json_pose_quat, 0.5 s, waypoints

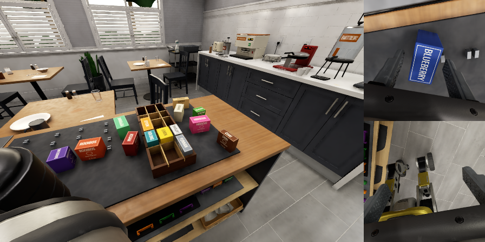R 291 -179 266, 0 0 -100, 0 -100 0, 110. L -106 752 76, 0 0 -100, 80 60 0, 60. Base. Head 35 35. Camera 112 51 470, 66 47 -58, 58 -81 0
{"right": {"position": [0.291, -0.179, 0.266], "rotation": [0.001, -1.000, 0.000, 0.000], "gripper": 0.110}, "left": {"position": [-0.106, 0.752, 0.076], "rotation": [0.000, 0.445, 0.895, 0.000], "gripper": 0.060}, "base": [0.000, 0.000, 0.000], "head": [0.618, 0.619]}

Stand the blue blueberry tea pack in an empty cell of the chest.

{"left": {"position": [-0.106, 0.752, 0.075], "rotation": [0.001, 0.445, 0.895, -0.001], "gripper": 0.052}}
